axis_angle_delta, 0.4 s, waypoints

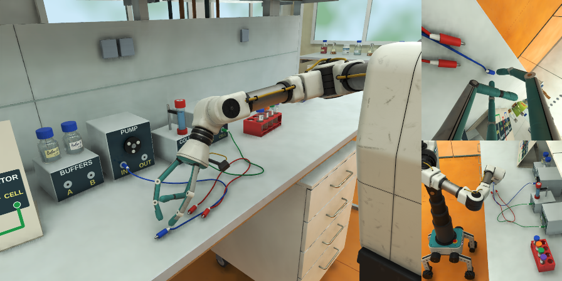R 451 135 35, -17 64 -75, -19 73 66, 49, tips 0 54 154, 17 10 199, -17 10 199. Camera -66 409 476, 72 -58 -38, -64 -77 -4

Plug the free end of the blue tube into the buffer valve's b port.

position: 0.2 -0.2 -2.8; rotation: -0.17 0.21 -0.96 1.6; gripper: 4.9; thumb: 0.0 0.0 0.0; index: 0.0 0.0 0.0; middle: 0.0 0.0 0.0
